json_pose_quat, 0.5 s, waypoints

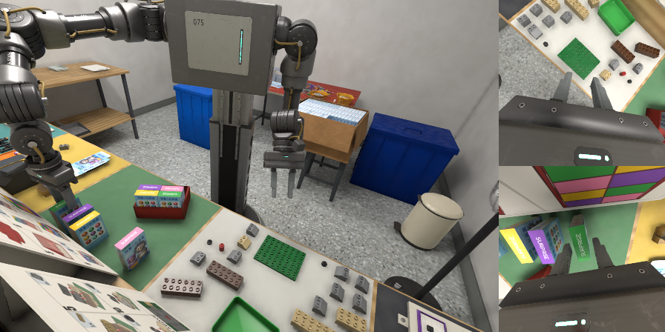R 562 -311 96, 0 0 -100, -18 -98 0, 40. L 423 286 159, 57 13 -81, 23 -97 0, 36. Base. Camera 935 256 592, -81 -11 -57, -20 98 8
{"right": {"position": [0.562, -0.311, 0.096], "rotation": [0.001, -0.996, 0.091, 0.000], "gripper": 0.040}, "left": {"position": [0.423, 0.286, 0.159], "rotation": [0.034, -0.945, -0.113, -0.306], "gripper": 0.036}, "base": [0.000, 0.000, 0.000]}

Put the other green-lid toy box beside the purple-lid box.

{"right": {"rotation": [0.000, -0.996, 0.093, -0.002], "gripper": 0.032}, "left": {"position": [0.423, 0.287, 0.159], "rotation": [0.033, -0.945, -0.112, -0.305]}}
